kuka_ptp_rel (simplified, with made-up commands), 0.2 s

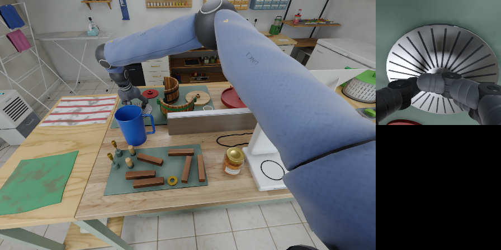R joints 104 -3 -115 71 -69 2 76, 924 166 43, 32 -8 -95, 1 100 -8, 18, tips 0 -32 176, 15 -14 156, -15 31 178. Torso joints 698. Base. Head -9 43. Camera 140 -15 608, 72 -11 -69, -15 -99 0

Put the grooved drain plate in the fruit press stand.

PTP_REL {A1 -0.29, A2 -0.02, A3 -0.08, A4 -0.10, A5 0.14, A6 -0.24, A7 -0.04}
GRIP(18.4)
